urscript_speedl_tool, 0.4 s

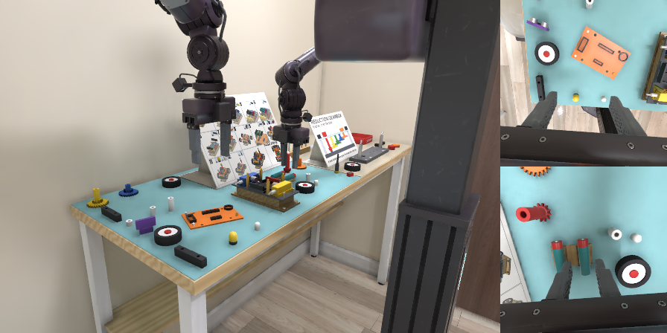R 131 302 1028, 0 100 0, 77 0 -64, 32. L -83 182 687, 0 100 0, 65 0 76, 73. Base. Camera 364, 0 29 96, 100 -1 0

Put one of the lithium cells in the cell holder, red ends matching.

speedl(in_tool([-0.003, 0.001, 0.024, 0.00, 0.00, 0.01]), a=5) # right
rq_move(192) # right
speedl(in_tool([0.000, 0.000, 0.000, 0.00, 0.00, 0.00]), a=5) # left
rq_move(86) # left
set_base([0.000, 0.000, 0.000])
